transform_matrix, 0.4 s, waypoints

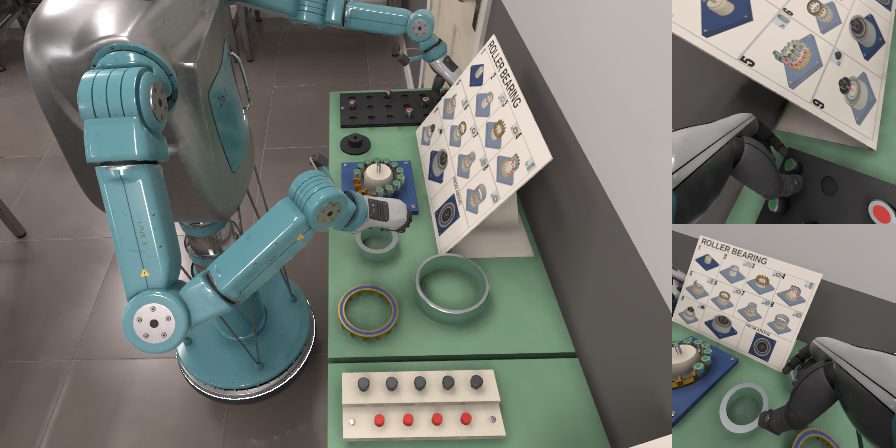R 419 -225 976, 0 42 -91, 100 0 0, 42, tips 15 7 124, 15 86 125, 7 44 74. L 630 264 885, 0 0 -100, -84 54 0, 19, tips 15 -23 124, 15 -71 125, 6 -44 74. Base. Camera 357 -808 1637, -3 67 -75, 100 0 -4
right matrix: -0.003 1.000 0.001 0.419 0.905 0.002 0.425 -0.225 0.425 0.002 -0.905 0.976; gripper: 0.042; thumb: 0.015 0.007 0.124; index: 0.015 0.086 0.125; middle: 0.007 0.044 0.074
left matrix: -0.544 -0.839 0.005 0.630 -0.839 0.544 -0.001 0.264 -0.002 -0.005 -1.000 0.885; gripper: 0.019; thumb: 0.015 -0.023 0.124; index: 0.015 -0.071 0.125; middle: 0.006 -0.044 0.074
base: 0.000 0.000 0.000

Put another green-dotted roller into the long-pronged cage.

left matrix: -0.544 -0.839 0.005 0.630 -0.839 0.544 -0.001 0.265 -0.002 -0.005 -1.000 0.885; gripper: 0.011; thumb: 0.015 -0.028 0.124; index: 0.015 -0.065 0.125
